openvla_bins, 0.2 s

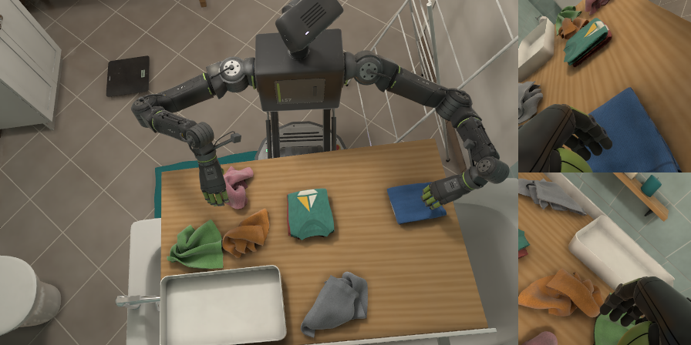R -117 57 1318, 11 38 92, 19 90 -39, 60, tips 15 9 124, 21 84 125, 4 84 125, -13 85 122, -28 87 109. L 585 73 1336, 14 36 92, 97 -23 -6, 38, tips 15 -20 124, 21 -73 125, 4 -74 126, -12 -75 122, -28 -77 109. Base. Camera 2248, -11 -37 -92

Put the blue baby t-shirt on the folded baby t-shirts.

128 128 128 128 128 128 159 128 128 128 128 128 128 128 128 128 128 128 128 128 128 128 111 130 127 128 131 128 107 128 128 128 128 128 128 128 128 128 128 128 128 128 128 128 128 128 128
